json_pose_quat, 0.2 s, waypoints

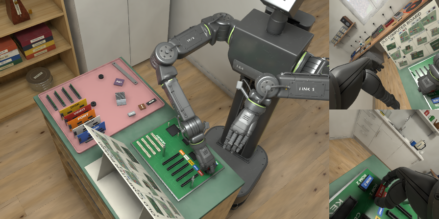R 500 42 37, -1 0 -100, 24 97 0, 34, tips 13 15 104, 20 62 106, 5 61 105, -8 35 51, -18 34 46. L 515 113 330, 0 0 -100, -100 0 0, 81, tips 13 10 103, 18 -89 104, 3 -90 105, -11 -90 102, -24 -88 86. Base. Camera 1149 266 1202, -52 -36 -78, -61 79 4
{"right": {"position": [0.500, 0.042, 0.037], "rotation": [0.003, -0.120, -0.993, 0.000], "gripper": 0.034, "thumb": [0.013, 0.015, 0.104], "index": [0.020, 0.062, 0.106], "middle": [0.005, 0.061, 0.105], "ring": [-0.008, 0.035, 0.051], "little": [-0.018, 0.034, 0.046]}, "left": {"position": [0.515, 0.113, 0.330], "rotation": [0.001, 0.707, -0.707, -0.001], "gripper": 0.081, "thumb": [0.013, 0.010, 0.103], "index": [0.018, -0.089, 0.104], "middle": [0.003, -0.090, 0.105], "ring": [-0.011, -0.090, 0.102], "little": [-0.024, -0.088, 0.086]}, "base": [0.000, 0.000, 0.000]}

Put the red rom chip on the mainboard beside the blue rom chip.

{"right": {"position": [0.501, 0.041, 0.030], "rotation": [0.008, -0.116, -0.993, -0.004], "gripper": 0.019, "thumb": [0.013, 0.021, 0.103], "index": [0.020, 0.059, 0.105], "middle": [0.005, 0.058, 0.104]}}
